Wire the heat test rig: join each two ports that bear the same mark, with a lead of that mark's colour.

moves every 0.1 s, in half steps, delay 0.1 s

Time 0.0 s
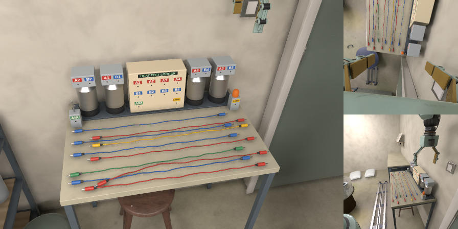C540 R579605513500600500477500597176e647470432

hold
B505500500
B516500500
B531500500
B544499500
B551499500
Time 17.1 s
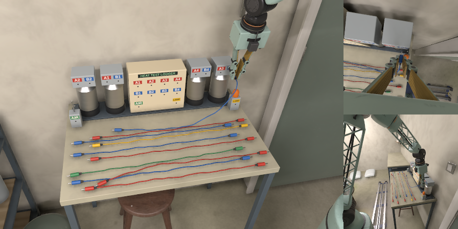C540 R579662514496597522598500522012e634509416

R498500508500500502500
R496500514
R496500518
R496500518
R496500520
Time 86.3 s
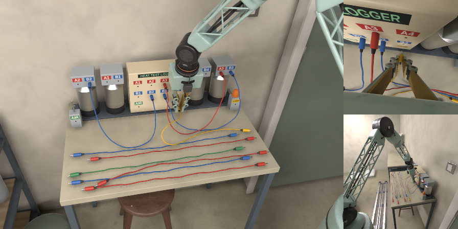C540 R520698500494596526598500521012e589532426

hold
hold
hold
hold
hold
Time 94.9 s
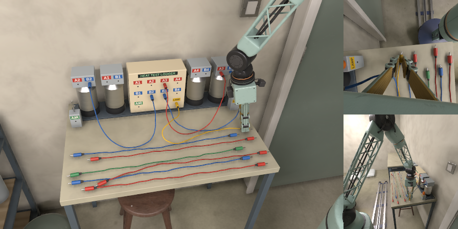C540 R591705480523597499499500400012e611523432

R506476500500478500500
R508478500500470500500
R510478502500464500500
R512480504500462498500
R514482508500462498500
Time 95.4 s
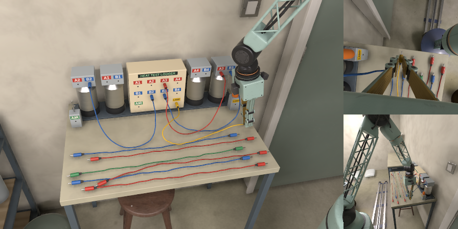C540 R593698480521598506528500404012e617517425

R512484512500462498500
R512486514500462500500
R512488514502462500500
R512490516502462500500
R510494520502462500500
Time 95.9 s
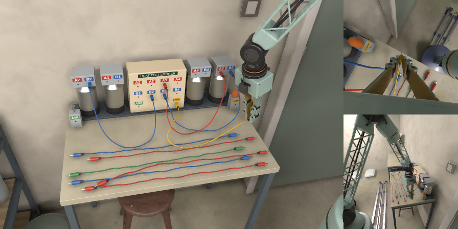C540 R596694484518597513557500418012e621514422

R508498522500462498500
R506500520500460498500
R502502522502462500500
R500502522502462500500
R496504520500462500500
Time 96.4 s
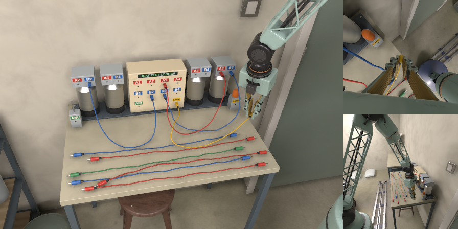C540 R598694490513597519583500444012e624513421

R492506520500462500500
R492508520502462502500
R490508520502462502500
R488508518500460500500
R486510516500462500500
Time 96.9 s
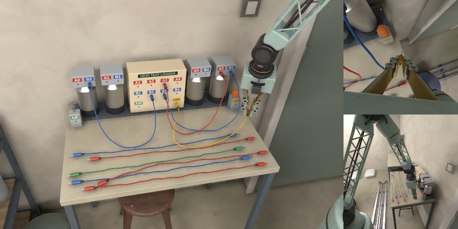C540 R596696495505597522597500478012e626514424

R484512516500462502500
R484510516502462502500
R484508516500464502500
R486506516500470502500
R488506516500476500500
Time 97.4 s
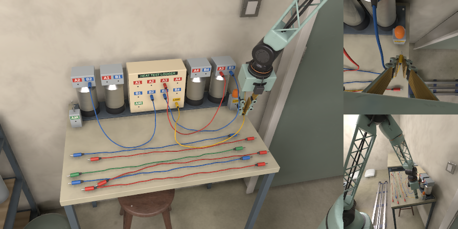C540 R591699499498597522599500513012e626515428

R490502518502486500500
R494500520
R498500514
R498502506500500502500
R500500502
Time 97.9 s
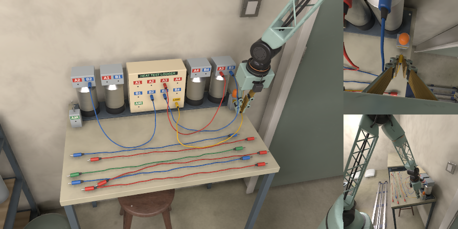C540 R589700503496597522598500521012e626517431

hold
hold
hold
R498500506
R496500512500498498500
R496500516
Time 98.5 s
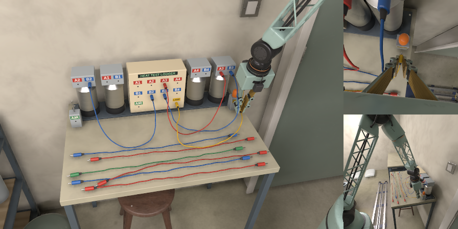C540 R589699504495597522598500521012e626517431

R496498518500500500500
R496498520
R496500522
R494500524
R494500524
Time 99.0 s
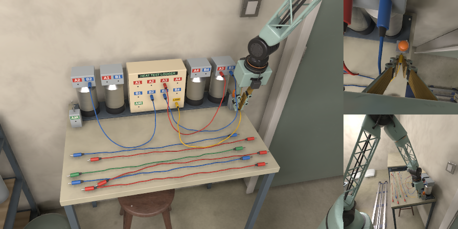C540 R588699508495598521598500522012e626519434

R496500520
hold
R498500508
R498498502
R500498500
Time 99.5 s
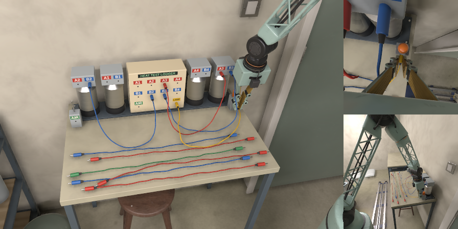C540 R588700510496598521598500522012e625519435

hold
hold
hold
hold
R500498500500500500511
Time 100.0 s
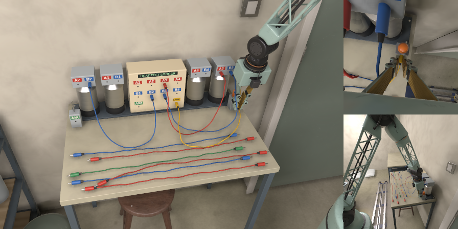C540 R588700510495598521598500522012e625519435

hold
hold
hold
hold
hold
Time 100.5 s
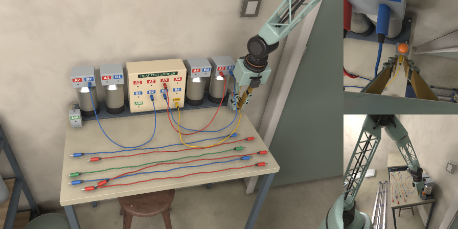C540 R588699510495598521598500522024e626519435

R500496500
R500482496
R496468486502498500500
R486456470500494500500
R472452452500488500500
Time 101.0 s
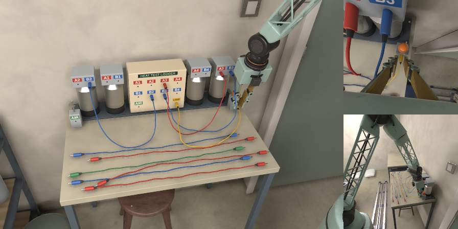C540 R588696508495597522597500523024e627517431

R453458432500482500500
R439466417500478498500
R431476415498476500500
R429482413496474500500
R425488415496474502500
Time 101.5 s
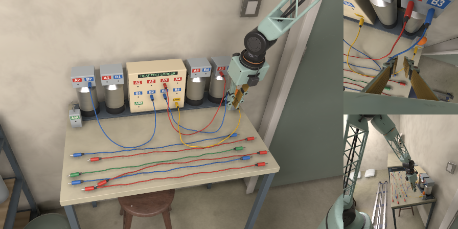C540 R573685488492597522591499541024e625509412

R419492417496474502500
R417494421496472502500
R415496423496472502500
R415498425496472502500
R411500427496472504500
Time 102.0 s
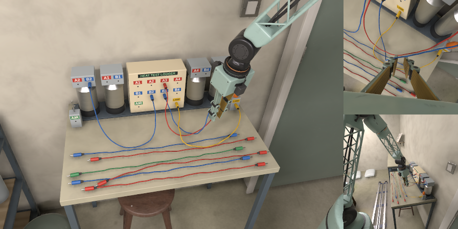C540 R554683469488597520580498559023e620508404

R407502431496470504500
R405504435496470502500
R400506439496470502500
R398510447496470504500
R396510453496470504500
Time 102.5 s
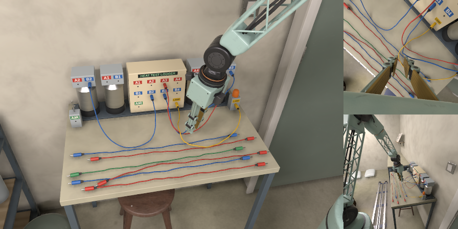C540 R529683451484598515562498578023e608511398

R394512459496470504500
R390512465498470504500
R388514473498472504500
R388516479498472506500
R388518487496472506500
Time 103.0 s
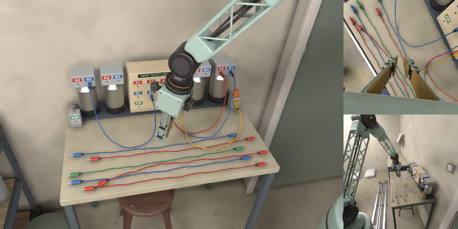C540 R501686440482598510539498592024e591519397

R386518491498470504500
R386518497498470504500
R386518499498472506500
R386518503500474506500
R386520501500474506500
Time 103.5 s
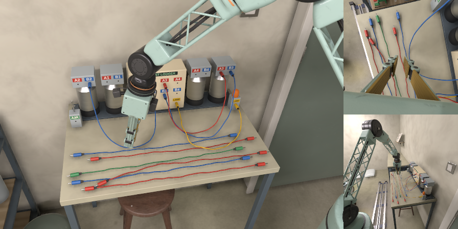C540 R468690438480598502511500599024e568536401

R386520501500474506500
R388518503500476506500
R388518499500476506500
R390518497500478506500
R396518495500480506500
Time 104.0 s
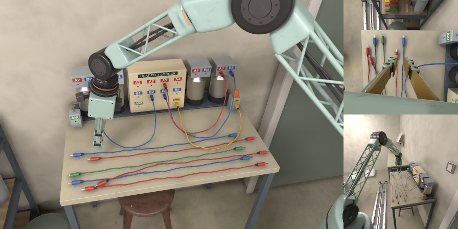C540 R441694437480598498490500599024e553552404

R412514495500482506500
R432512495500488506500
R454508496500494506500
R472506498
R488502502
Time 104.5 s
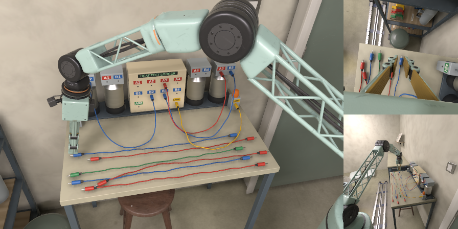C540 R419698435480598494476501597023e539570405

hold
R500500502
R500500500
hold
hold
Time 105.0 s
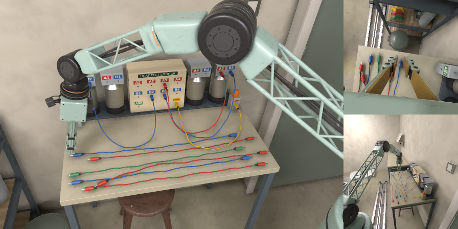C540 R418698435479598495476500597024e539569405

R508508504
R518518506
R524528508500502500500
R526530506
R518528504
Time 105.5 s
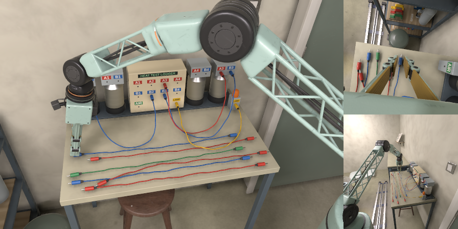C540 R422702436478597495477500597024e540568406

R512522502
R506516500
R502508500
hold
R500500500500500500476
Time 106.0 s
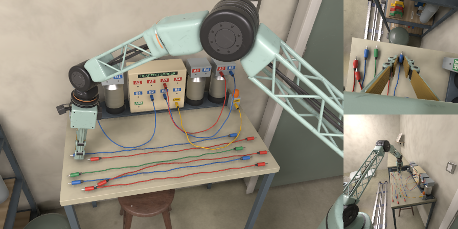C540 R424707437478597495477500597023e541568407

hold
hold
hold
hold
hold
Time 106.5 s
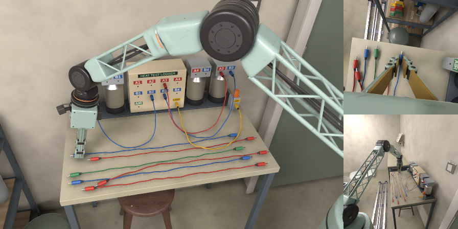C540 R424707437478597495477500597012e541568407

R500498500
R500486500
R502470500500502500500
R512450502500508500500
R522434502500514500500
R540420504500520498500
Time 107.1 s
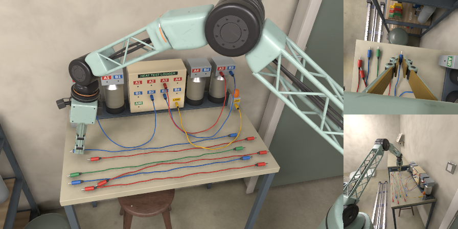C540 R426699437477597496481500598012e543564406

R556414508500526498500
R568416511500530498500
R576422513500530496500
R582432515498532496500
R586438519498532496500
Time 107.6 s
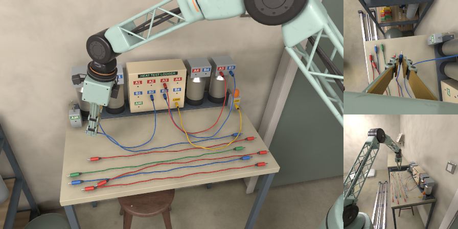C540 R445676440476597502510500600012e564540401

R590442521498532496500
R592448521500532494500
R596456523500534494500
R598462527500536494500
R600468531500536494500
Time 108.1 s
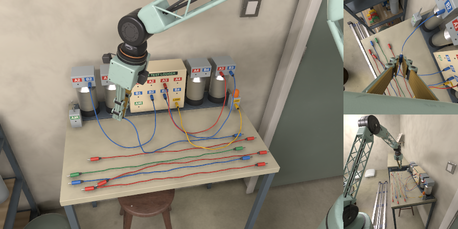C540 R467663445477597508537501593012e580526398

R600474531500534494500
R602484535500534494500
R602492539498536496500
R600502545500536496500
R598510549500536496500
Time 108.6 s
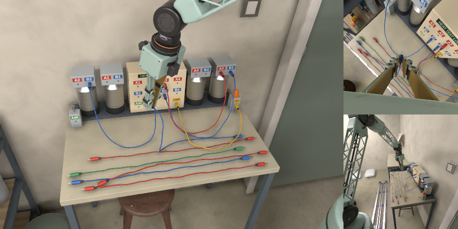C540 R494658455481597514565502576012e598515396

R594522553500536494500
R586532559500534494500
R573546565500532496500
R563556571502532496500
R547564576502534496500
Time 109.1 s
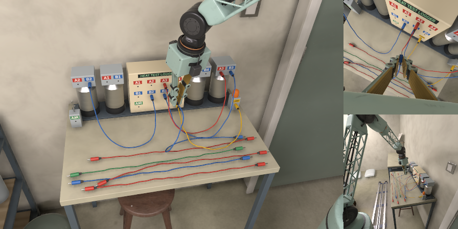C540 R518668472487597518587502550012e606513404

R531566580502532496500
R515568586502530498500
R501560584504528498500
R491546578504522500500
R487528566504516500500
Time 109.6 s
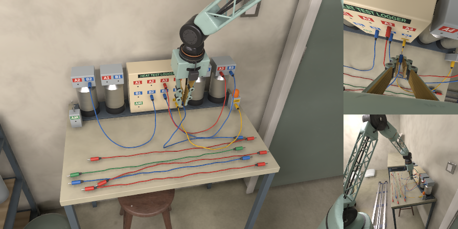C540 R522683493494598520597500526012e596524419

R492512550504510500500
R494506532
R496502516
hold
hold
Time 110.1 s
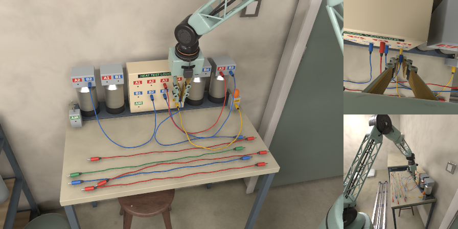C540 R520685501495598522598500521012e594527424

hold
hold
hold
R498502508
R498502514
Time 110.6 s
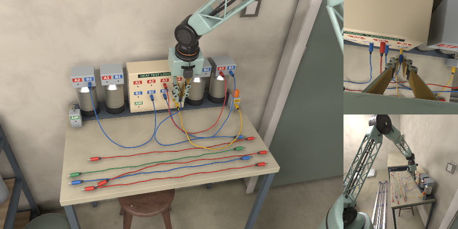C540 R520685501495597522598500521012e594527424

R496502518
R496500518
R496500520
R496500522
R494498526
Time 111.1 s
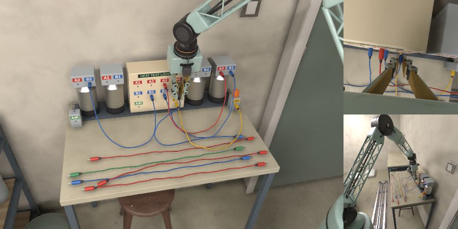C540 R519685506496598521598500522012e593530427

R494500524502500502500
R496500520
R496500514
R498500508
R498500500
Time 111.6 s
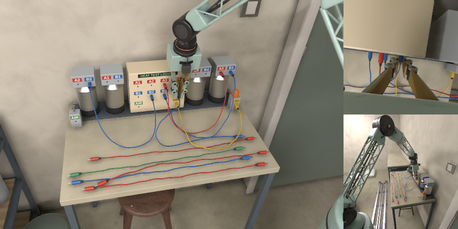C540 R519685507496598520598500522012e593531428

hold
hold
hold
R500500502502500500511
hold
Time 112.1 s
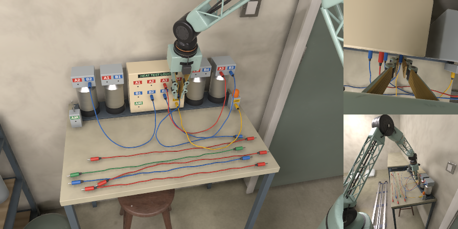C540 R519685507495598521598500522012e593530428

hold
R500500500500500500500
R500494498
R500482494
R504466488500504500500
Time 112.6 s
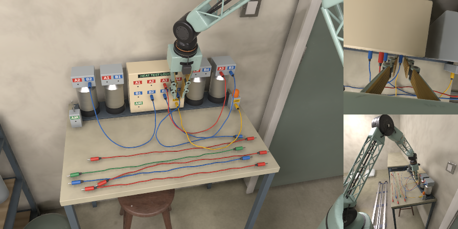C540 R519684507495597522598500522023e593530427

R512454482500514500500
R524452476500524500500
R536456468500532500500
R546466462498536498500
R550476460498538498500
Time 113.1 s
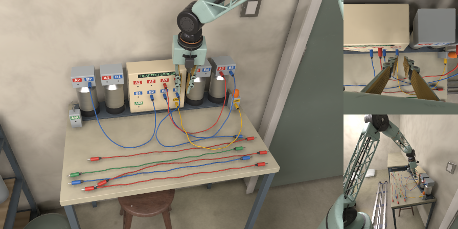C540 R526672500499597523600501499023e601521418

R554488462498538498500
R554494462498538498500
R554502464498538498500
R552506466498538496500
R552510468498538496500
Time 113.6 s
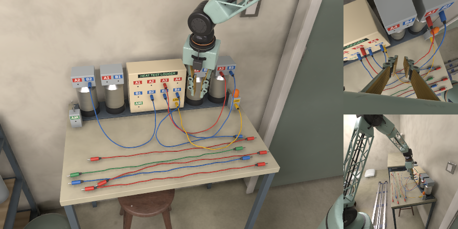C540 R539670491506597522595502468023e606517413

R550514468498538498500
R552514468498538498500
R550516470498538498500
R550520472498538498500
R550522472498538498500
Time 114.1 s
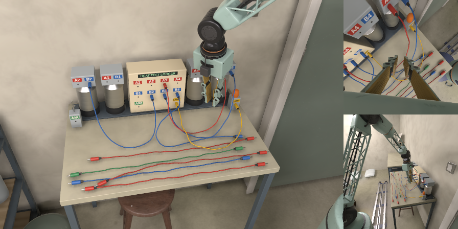C540 R555675482514597518575501434023e610514410

R550524474498538498500
R550526474498538498500
R550528474498538498500
R550528474498538498500
R552532476498538498500
